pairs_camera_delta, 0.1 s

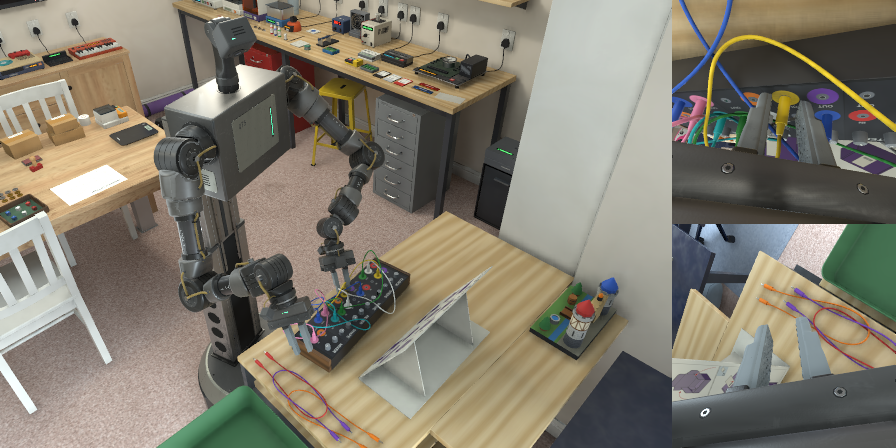R -83 311 1304, 34 93 13, -92 30 25, 24. L 25 215 1734, 22 97 7, 92 -24 31, 24. Base. Camera 2115, -2 -79 -62

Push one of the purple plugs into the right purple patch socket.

R: position x=+1 y=+3 z=+1 | L: position x=-1 y=-4 z=+0
